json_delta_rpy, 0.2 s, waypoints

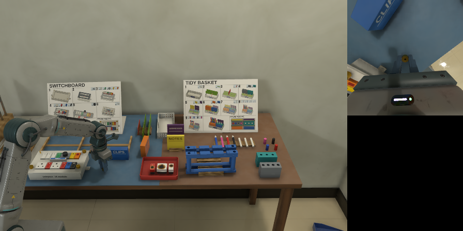R 297 472 30, 0 0 -100, 76 -65 0, 18. Base. Camera 727 -670 1064, -6 84 -54, 100 6 -2

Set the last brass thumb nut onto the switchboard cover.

{"arm": {"position": {"x": -5.0, "y": 0.1, "z": 42.8}, "rotation": {"roll": 0.0, "pitch": 0.0, "yaw": 17.0}, "grip": 0.00}}
